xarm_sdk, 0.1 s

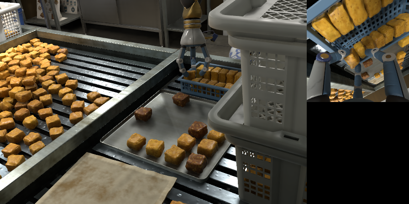R 445 -101 66, 32 18 -93, 79 48 37, 44, tips 0 -31 146, 24 14 146, -27 16 147. Base. Camera 1372 419 590, -68 -52 -51, -56 82 -10
arm.set_servo_cartesian([445.4, -101.1, 65.6, 158.6, 0.6, 121.1])
arm.set_gripper_position(263)
arm.move_thumb(0.0, -30.8, 145.9)
arm.move_index(24.3, 14.1, 145.7)
arm.move_middle(-26.6, 15.8, 146.9)
base.move(0.0, 0.0, 0.0)

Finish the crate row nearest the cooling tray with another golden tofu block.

arm.set_servo_cartesian([445.7, -99.0, 54.6, 158.7, 1.1, 121.1])
arm.set_gripper_position(242)
arm.move_thumb(0.0, -28.6, 145.3)
arm.move_index(24.5, 14.2, 145.8)
arm.move_middle(-23.8, 13.5, 145.5)
base.move(-0.1, 0.0, 0.0)
